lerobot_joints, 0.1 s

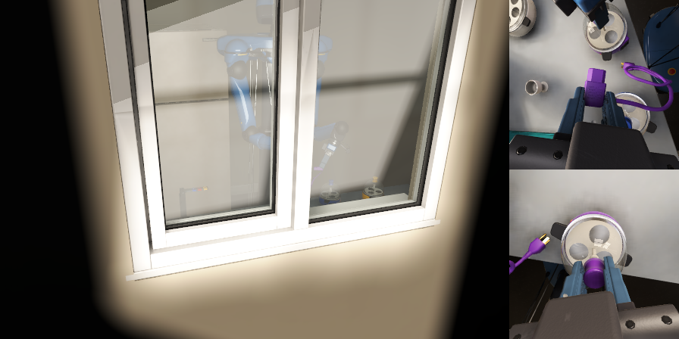R joints -40 12 86 0 -98 2, 412 59 134, 0 0 -100, 61 -80 0, 26. L joints 23 -8 123 32 -110 -117, 395 228 244, 22 -45 -87, -92 21 -34, 26. Torso joints 816. Base. Camera 2462 -226 1094, -92 4 -39, 4 100 0
{"right_j1.pos": -39.6, "right_j2.pos": 11.9, "right_j3.pos": 85.8, "right_j4.pos": 0.0, "right_j5.pos": -97.6, "right_j6.pos": 2.3, "right_grip.pos": 28, "left_j1.pos": 22.9, "left_j2.pos": -8.1, "left_j3.pos": 123.5, "left_j4.pos": 32.0, "left_j5.pos": -110.2, "left_j6.pos": -117.4, "left_grip.pos": 28, "t1.pos": 815.5, "forward.pos": 0.0, "left.pos": 0.0, "turn_left.pos": 0.0}

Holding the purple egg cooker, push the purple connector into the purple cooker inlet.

{"right_j1.pos": -39.6, "right_j2.pos": 11.8, "right_j3.pos": 86.1, "right_j4.pos": 0.0, "right_j5.pos": -97.8, "right_j6.pos": 2.3, "right_grip.pos": 0, "left_j1.pos": 22.9, "left_j2.pos": -8.1, "left_j3.pos": 123.5, "left_j4.pos": 32.0, "left_j5.pos": -110.2, "left_j6.pos": -117.4, "left_grip.pos": 0, "t1.pos": 815.7, "forward.pos": 0.1, "left.pos": 0.0, "turn_left.pos": 0.0}
